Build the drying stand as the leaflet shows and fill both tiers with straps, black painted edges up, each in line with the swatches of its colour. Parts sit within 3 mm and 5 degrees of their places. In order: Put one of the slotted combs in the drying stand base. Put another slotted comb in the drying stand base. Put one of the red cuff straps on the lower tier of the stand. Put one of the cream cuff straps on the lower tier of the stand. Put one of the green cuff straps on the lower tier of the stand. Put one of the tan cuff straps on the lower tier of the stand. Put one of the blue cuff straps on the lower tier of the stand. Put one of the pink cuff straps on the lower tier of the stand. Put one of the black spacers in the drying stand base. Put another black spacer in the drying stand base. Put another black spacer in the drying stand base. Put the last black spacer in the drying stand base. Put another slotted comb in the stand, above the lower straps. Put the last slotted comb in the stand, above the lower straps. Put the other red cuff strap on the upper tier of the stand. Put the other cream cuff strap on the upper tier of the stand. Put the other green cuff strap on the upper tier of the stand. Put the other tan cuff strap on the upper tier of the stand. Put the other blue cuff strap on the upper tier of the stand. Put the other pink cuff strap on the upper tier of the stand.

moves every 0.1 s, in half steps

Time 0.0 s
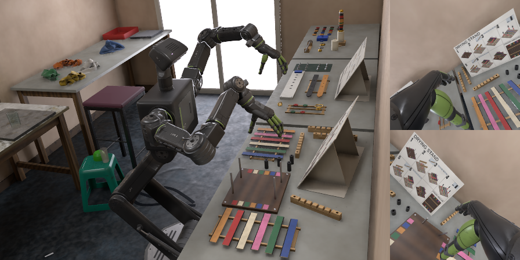C527 R545689608500600499595500469096t515488623i521606624m504606625r487607622l472604602e481671559 L574671725500600500405500530096t515512623i521394624m504394625r487393622l472396602e500637789

R498498500 L498498500
R498492500 L498492500
R496480500e500482500 L496478498e500480500
R496462498e498464500 L496460498e500462500
R498450498e500452500 L498448498e500452498
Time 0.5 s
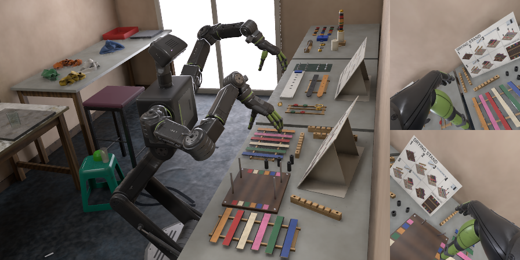C527 R545683608500600499595500469096t515488623i521606624m504606625r487607622l472604602e481667559 L574666724500600500405500530096t515512623i521394624m504394625r487393622l472396602e500633788

R498448498e502454502 L498448500e500454498
R498450500e502456502 L496450500e500456498
R498460500e500460500 L496458500e500460500
R496476500e498470498 L498476498e502468502
L498492498
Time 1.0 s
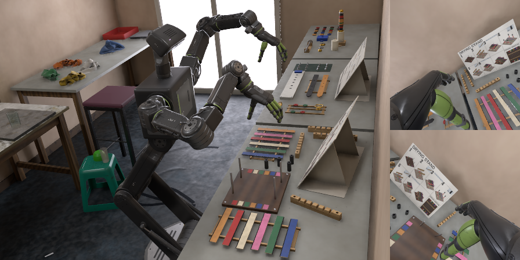C527 R545673608500600499595500469096t515488623i521606624m504606625r487607622l472604602e481656559 L574656724500600500405500530096t515512623i521394624m504394625r487393622l472396602e500622788

hold
L496498500
hold
hold
hold
Li501500500r500508501l500501501
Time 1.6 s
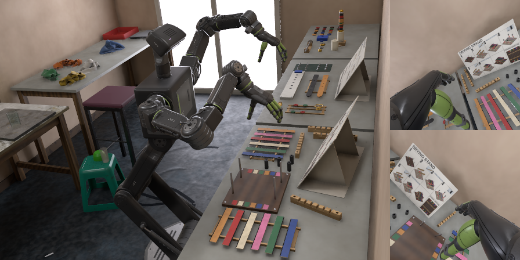C527 R545673608500600499595500469096t515488623i521606624m504606625r487607622l472604602e481656559 L574656725500600500405500530096t515512623i521394624m504394625r487393622l472396602e500622789

Li502500500m501500500r500538496l502520507
Lm502500500r502563471l505552498
Lr502552451l507562471
Li501500500r502525452l505540452
Lr501504474l502512464
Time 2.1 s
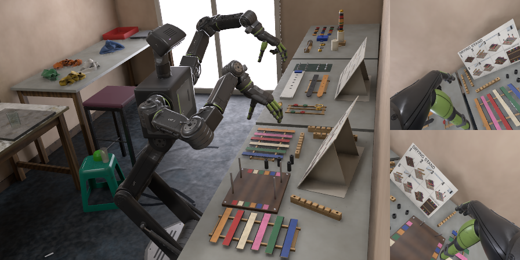C527 R545673608500600499595500469096t515488623i521606624m504606625r487607622l472604602e481656559 L574656725500600500405500530096t515512623i523394624m506394625r489460576l479462577e500622788

Ll500499483
hold
Lr500500499
Ri501500500r500492501l500499501 Lr500500499
Ri502500500m501500500r500462496l502480507
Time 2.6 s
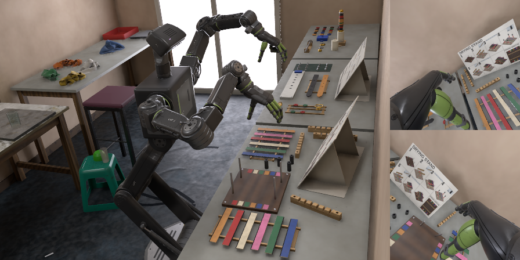C527 R545673608500600499595500469096t515488623i522605624m504606625r487601622l472603603e481656559 L574656724500600500405500530096t515512623i524395624m506394625r490460567l478461560e500622788

Rm502500500r502438471l505448498
Rm502500500r502448450l507438471
Ri501500500r503475452l505460452 Ll500500499
hold
Rl500501483
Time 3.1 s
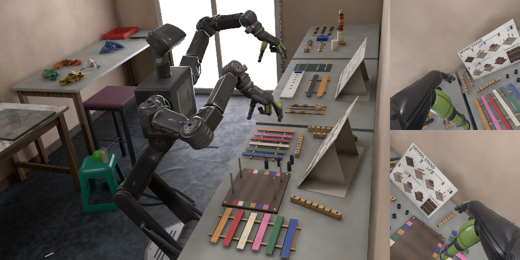C527 R545673608500600499595500469096t515488623i524605624m506606625r490540568l478538563e481656559 L574656724500600500405500530096t515512623i524395624m506394625r490460566l478461560e500622788

Rl501500498
R498498500r500501499l501500498
R498500502504500500500
R496504508508498502500
R492508514514498502500
R491512520520498505500
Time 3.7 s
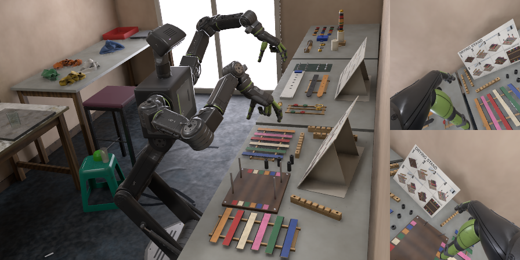C527 R544674610498600505595503470096t515488623i524605624m506606625r490540566l479539560e481657558 L574656725500600500405500530096t515512623i524395624m506394625r490460566l478461559e500622788

R489514528526498507500
R485516534532498509500
R481516539536498509500e490524492
R479512543542500511500e486520492
R474506547550500516500
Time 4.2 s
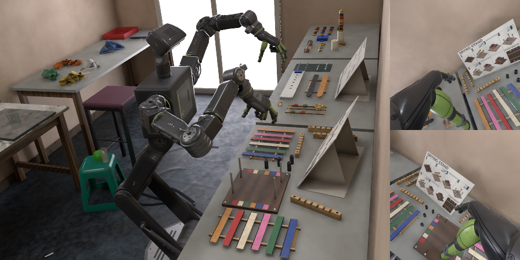C527 R540679621490593534595520475096t515488623i524605624m506606625r490540566l479539560e479663557 L574656725500600500405500530096t515512623i524395624m506394625r490460566l478461559e500621789

R472500551555502518500
R470494553559504522500
R468482553565506524500e476538489
R468470547569508528500
R469456539573510532500
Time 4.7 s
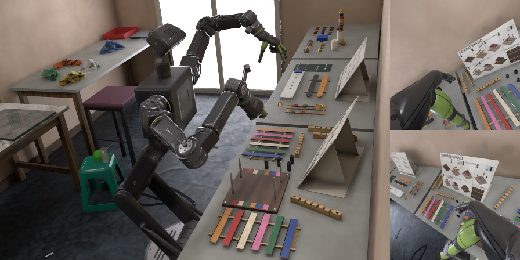C527 R532675637476556579586549491096t515488623i524605624m506606625r490540566l479539560e474673555 L574656725499600500405499530096t515512623i524395624m506394625r490460566l478461559e500622789

R471442531577512536500
R477432517581514543500e466540493
R484424499585516547500
R493418480586518553500
R503416462586518557500
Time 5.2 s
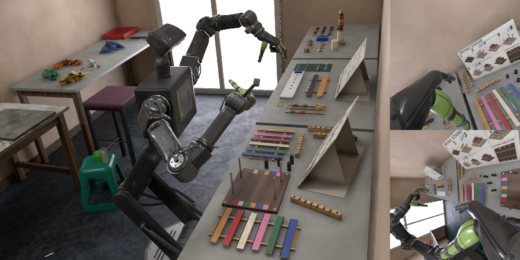C527 R528653640483477596561574528096t515488623i524605624m506606625r490540566l479539560e464685553 L574656724500600500405500530096t515512623i524395624m506394625r490460566l478461559e500622788

R514418440588516559500e454536497
R523428419592516563500e448534496
R531442399592516567500e446532498
R538460385592514569500e446530500
R542482371594512571500e444524500
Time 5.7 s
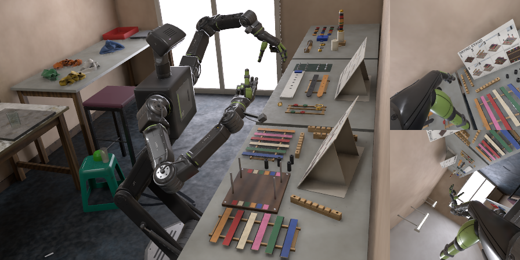C527 R537633616531417546528555579096t515488623i524605624m506606625r490541566l479539560e451693552 L573656724500600500405500530096t515512623i524395624m506394625r490460566l478461559e500622788

R544508363596512573500e446522502
R542532363596510573500e444518502
R536554367596508571500e444512502
R528576375596508571500e444508502
R518596386594508571500e446504502
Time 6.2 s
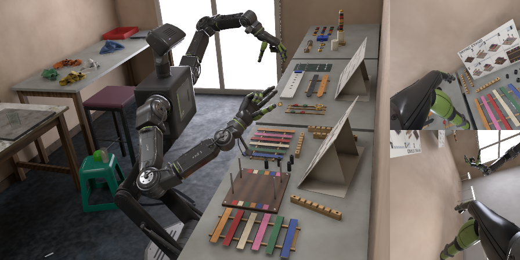C527 R550645577583450476520487597096t515488623i524605624m506606625r490541566l479539560e435696551 L574656724500600500405500530096t515512623i524395624m506394625r490460566l478461559e500621788

R505610404594508569500
R492620422594508567500
R482624441590508565500e454492503
R469622459586508565500e458492503
R457618475578510564500e462488503
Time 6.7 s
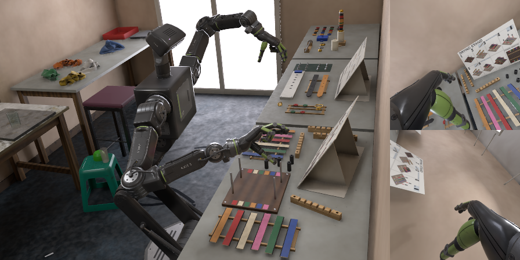C527 R548681557585537464552439560096t515488623i524605624m506606625r490541566l479539560e422693551 L573656724500600500405500530096t515512623i524395624m506394625r490460566l478461559e500622788

R447606480564512562500e464482501
R437588480546510561500e468478499
R429568480528504559500e472476499
R424548484512496554500e476472497
R426532490502488548500e480468495
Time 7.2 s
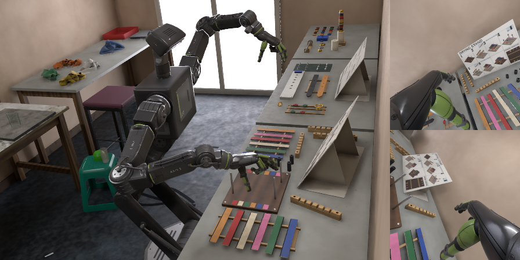C527 R530705552548586482585460535096t515488623i524605624m506606625r490541566l479539560e413688551 L573656724500600500405500530096t515512623i524395624m506394625r490460566l478461559e500621788

R428518498501482542500e482470495
R430506506501478538500e488472496
R432500512501474534500e490472496
R436492514501472530500e492468494
R441488518503472526500e494470494
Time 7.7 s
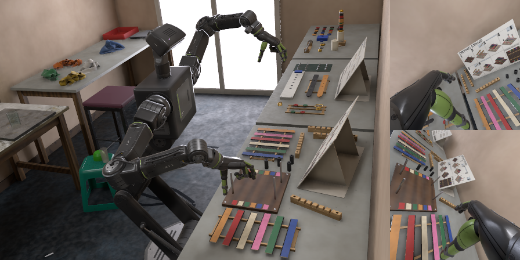C527 R510708554519598489585489552096t515488623i524605624m506606625r490541566l479539560e410681551 L573656724500600500405500530096t515512623i524395624m506394625r490460566l478461559e500622788

R447484520505472522500e500472494
R451482518505472518500e498478496
R457482517504474514500e502478496
R464482515504476512500e502482496
R470482513504480510500e504484496
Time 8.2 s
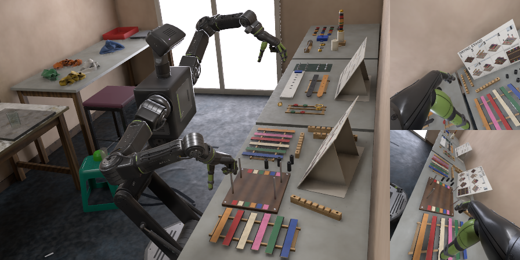C527 R497704559505600497570499571096t515488623i524605624m506606625r490541566l479539560e409676550 L573656724500600500405500530096t515512623i524395624m506394625r490460566l478461559e500622788

R474486511504484508500e500488498
R480488509502486506500
R486492508502490504500
R492492504502494502500
hold
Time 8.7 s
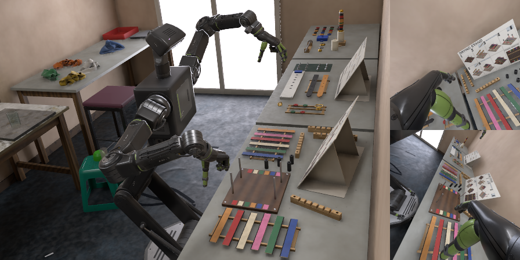C527 R492701561500600499562500579096t515488623i524605624m506606625r490541566l479539560e409674549 L573656724500600500405500530096t515512623i524395624m506394625r490460566l478461559e500621788

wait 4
R500498502
hold
R498498502
R498498502
hold
hold
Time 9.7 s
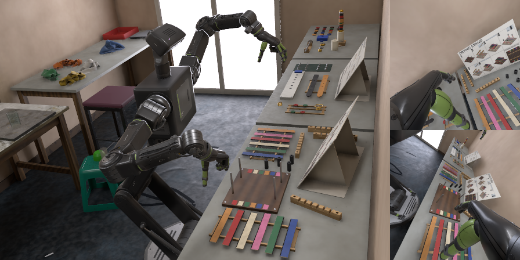C527 R492701561500600499562500579096t515488623i524605624m506606625r490541566l479539560e409674549 L573656724500600500405500530096t515512623i524395624m506394625r490460566l478461559e500621788

B500502494
B500505482
B499509468
B499513456
B499516446
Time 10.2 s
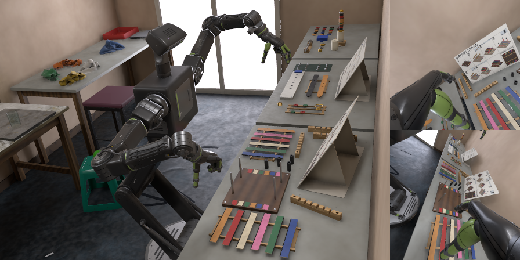C527 R483701560500600500568500573096t515488623i524605624m506606625r490541566l479539560e399674556 L578656716500600500408500538096t515512623i524395624m506394625r490460566l478461559e510622787

B499519436
B499520430
B499522426
B499522425
B499522425
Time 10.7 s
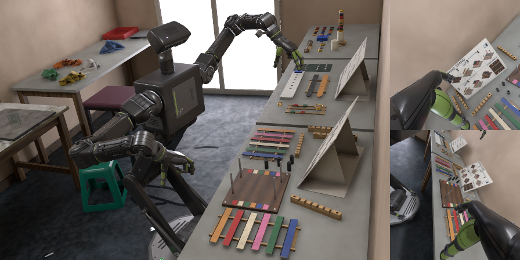C527 R454701565500600499585500553096t515488623i524605624m506606625r490541566l479539560e372674582 L586656691500600500421500561096t515512623i524395624m506394625r490460566l478461559e540621776

B500520429
B499518436
B499516445
B499513456
B500509468
